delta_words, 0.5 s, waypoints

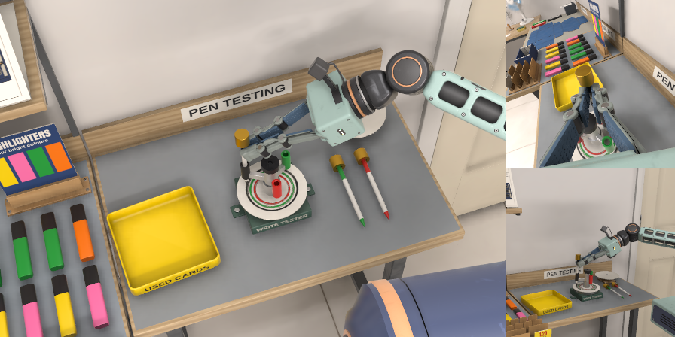R -57 1007 718, -88 45 -13, -15 1 99, 7. Base. Camera 1159, -5 83 56, 100 6 0

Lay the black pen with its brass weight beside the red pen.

R right 3 up 90 cw 1 tipright 1 close 7
